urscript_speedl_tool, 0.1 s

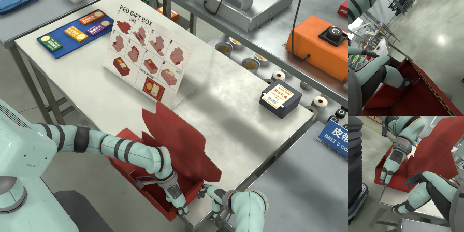R 89 972 421, -28 96 -8, -41 -4 91, 63, tips 13 1 104, 18 76 106, 4 77 105. L -3 1031 437, 0 100 0, -68 0 73, 5, tips 14 -33 103, 17 -50 104, 4 -50 104. Base. Camera 1870, -1 78 62, 100 1 0

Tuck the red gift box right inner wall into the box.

speedl(in_tool([0.006, 0.044, -0.005, 0.19, -0.49, -0.48]), a=5) # right
rq_move(57) # right
set_thumb([0.000, 0.000, 0.000]) # right
set_index([0.000, 0.000, 0.000]) # right
set_middle([0.000, 0.000, 0.000]) # right
speedl(in_tool([0.000, 0.000, 0.000, 0.00, 0.00, 0.00]), a=5) # left
rq_move(255) # left
set_thumb([0.000, 0.000, 0.000]) # left
set_index([0.000, 0.000, 0.000]) # left
set_middle([0.000, 0.000, 0.000]) # left
set_base([0.000, 0.000, 0.00])
